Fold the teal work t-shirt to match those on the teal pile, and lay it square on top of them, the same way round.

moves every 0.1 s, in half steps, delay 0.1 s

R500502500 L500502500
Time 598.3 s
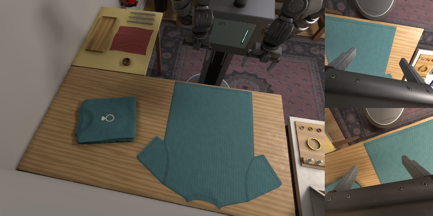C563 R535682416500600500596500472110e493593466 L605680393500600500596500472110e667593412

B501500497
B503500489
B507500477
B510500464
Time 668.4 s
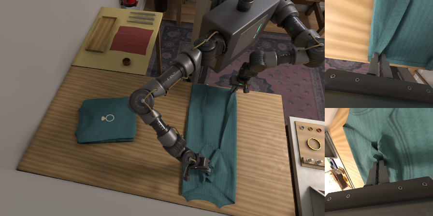C563 R550749284563575478426566514004e470666340 L601751405490599502402490520006e664660395

R488492505502500496500
R485490508 L500500500
R485492508501500498511 L499500502500498500509
R486492506501500503500 L496498500501498503500
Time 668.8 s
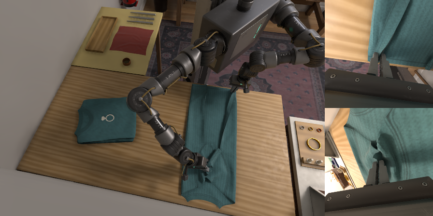C563 R548748285564574479427567514004e468666342 L601750405490599502402490520006e664660395

R487490503500500504522 L493496501502500505520
R490488502500500504500 L490494502503500508500
R489490504502500505518 L492492503500500509512
R489490504502500505500 L490492502500500509500
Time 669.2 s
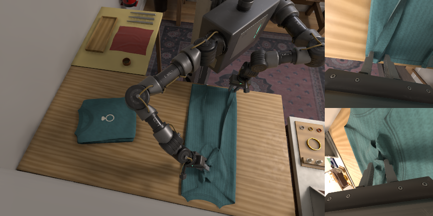C563 R545745286562575479426565515032e466666345 L600749405486599503403486519033e665660396

R487490503502500505511 L490492502501500507512
R487490503500500504500 L489492504503500508500
R489490504500500504505 L492492503
R496492503499498506500 L495496502500500504500
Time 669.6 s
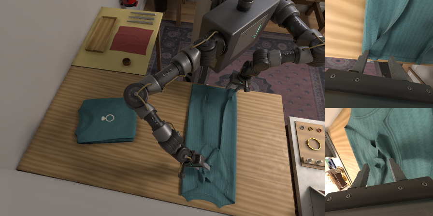C563 R542743286559578479423563515054e465666346 L598747406481598504404480519050e668660397

R504494502498494508500 L498498499
R508494502498490513500 L502500496
R510494503496486516500 L503498495
R513490502495482520500 L503498495
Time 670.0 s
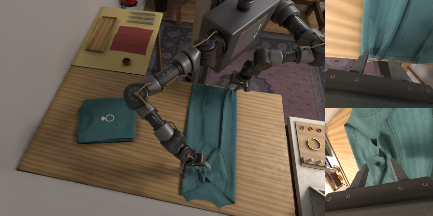C563 R543741287555581481419557511054e465666346 L597746405479598504404479519050e669660397

R514490503494480521500 L503498495
R518488504495476524500 L503498495
R520490505494474526500 L502496492
R522494504496472527500 L502496492
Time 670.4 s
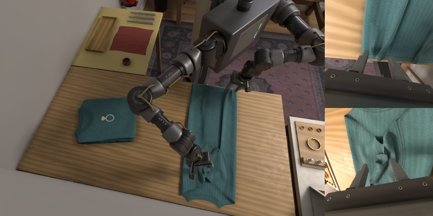C563 R545738288544588485410544495054e470664340 L598745404479598504404479519050e669659397

R522498504496470527500 L502498492
R523500503496470525500 L502500492
R523504503497470523500 L502500492
R525504504500470522500 L502502492
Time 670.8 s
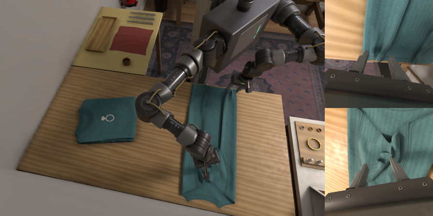C563 R549738288532594489407529478054e479662331 L598744403479598504404479519050e670658397

R524504505500468522500 L500502491
R527504504500468522500 L500504491
R527506504501468521500 L499504493
R530510504504468520500e563478462 L501504494
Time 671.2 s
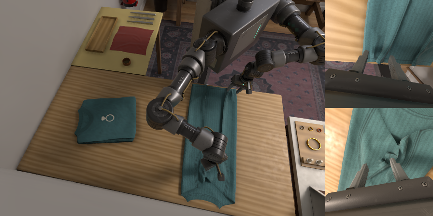C563 R555738289518598495412513455054e490659323 L598744401479598504404479519050e670658397

R529512505504468520500e569474465 L502504492
R530512504504468518500e574470468 L500504491
R530512504504466518500e572470471 L500506491
R528512503505468516500e571472475 L500506491
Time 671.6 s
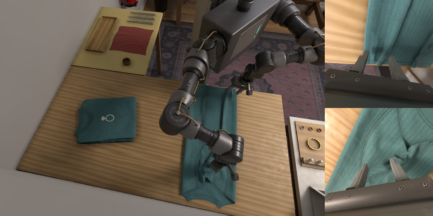C563 R561740290505600500423504437054e503655316 L598745399479598504404479519050e670658397

R526514502506472514500e566476479 L500506491
R523516503505476512500 L501506494
R520514501504478509500 L500506496
R514512503504484506500 L499504497
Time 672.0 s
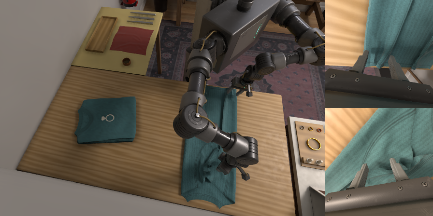C563 R565742290496600504435500424054e517652311 L598745398479598504404479519050e670659397

R510510503504488504500 L499504497
R506506501
hold
hold
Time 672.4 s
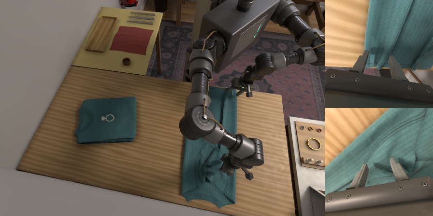C563 R568744291492600506442500418054e523652310 L598746397479598504404479519050e670659397

hold
R500504500 L499504502
R500506500 L500504504
R498510499 L501506507
R496510500 L503506508502500501500
R494512499 L502506510
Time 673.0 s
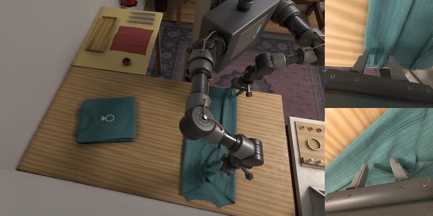C563 R568745291492600506442500418054e523652310 L598746397479598504404479519050e670660397

R493512501497500501500 L501506512
R491514500 L499508511
R488514501 L498508513
R486514502 L496508513
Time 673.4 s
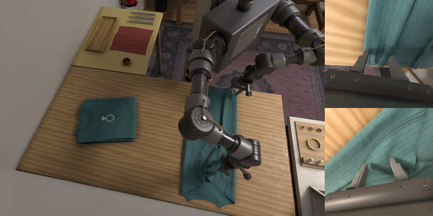C563 R566747290492600505442499418054e522653310 L598747399479598504404479518050e670661397

R485512504 L496506513501502503500
R482508504 L494504513
R481504506 L494502513501500503500
R479502507 L489502513501500503500
